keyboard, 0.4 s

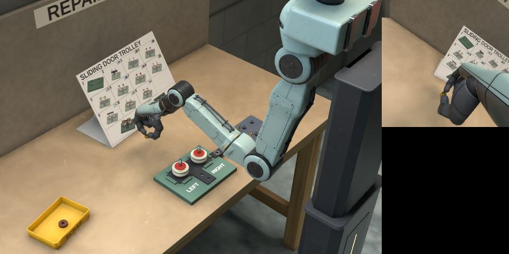R -140 1284 1588, -7 100 -3, -74 -3 68, 2, tips 23 39 129, 25 68 131, 8 53 81, -13 50 71. Base. Camera 1390, 1 62 79, 100 -1 0

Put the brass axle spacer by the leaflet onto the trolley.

> x2 B -41 0 0.0
